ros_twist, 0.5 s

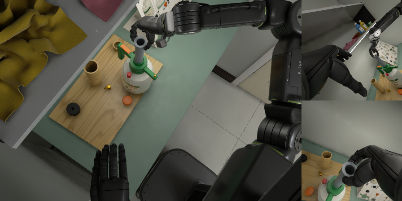R 559 -220 352, 4 26 -96, 99 -12 1, 34, tips 13 15 104, 20 61 105, 5 62 105, -9 35 47, -18 35 43. L 361 121 537, 37 -44 -82, -53 63 -57, 81, tips 13 10 103, 18 -89 104, 3 -90 105, -11 -90 102, -24 -88 86. Base. Camera 347 113 1039, 10 -28 -96, -80 -60 9

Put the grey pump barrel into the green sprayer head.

right_twist: {linear: {x: -0.003, y: 0.000, z: -0.087}, angular: {x: -0.02, y: -0.01, z: 0.00}}
right_gripper: {position: 0.019}
right_thumb: {thumb_x: 0.000, thumb_y: 0.000, thumb_z: 0.000}
right_index: {index_x: 0.000, index_y: 0.000, index_z: 0.000}
right_middle: {middle_x: 0.000, middle_y: 0.000, middle_z: 0.000}
right_ring: {ring_x: 0.000, ring_y: 0.000, ring_z: 0.000}
right_little: {little_x: 0.000, little_y: 0.000, little_z: 0.000}
left_twist: {linear: {x: 0.000, y: 0.000, z: 0.000}, angular: {x: 0.00, y: 0.00, z: 0.00}}
left_gripper: {position: 0.081}
left_thumb: {thumb_x: 0.000, thumb_y: 0.000, thumb_z: 0.000}
left_index: {index_x: 0.000, index_y: 0.000, index_z: 0.000}
left_middle: {middle_x: 0.000, middle_y: 0.000, middle_z: 0.000}
left_ring: {ring_x: 0.000, ring_y: 0.000, ring_z: 0.000}
left_little: {little_x: 0.000, little_y: 0.000, little_z: 0.000}
cmd_vel: {linear: {x: 0.000, y: 0.000}, angular: {z: 0.000}}
